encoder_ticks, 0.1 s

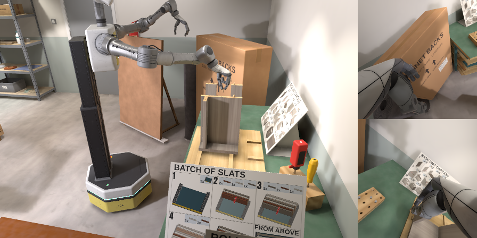R joints 58 73 -64 91 53 -60 66, 739 -499 983, 1 0 -100, 92 -40 1, 0, tips 17 43 135, 18 62 136, 7 48 71, -11 46 63. L joints 67 65 -34 109 78 -96 44, 650 294 1187, -17 0 -98, -97 16 17, 67, tips 12 -9 134, 25 -93 135, 7 -93 136, -12 -93 132. Torso joints 859. Base. Camera 207 -1856 1509, 16 88 -45, 98 -20 -3
2705,2884,1318,3086,2652,1368,2795,0,17,43,135,18,62,136,7,48,71,-11,46,63,2811,2792,1658,3286,2941,955,2545,67,12,-9,134,25,-93,135,7,-93,136,-12,-93,132,859,0,0,2048

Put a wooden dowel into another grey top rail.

2713,2945,1340,3138,2682,1310,2825,0,18,51,133,19,56,134,7,48,71,-11,46,62,2811,2792,1658,3286,2940,955,2545,67,12,-8,134,26,-92,135,7,-93,136,-12,-93,132,859,0,0,2048
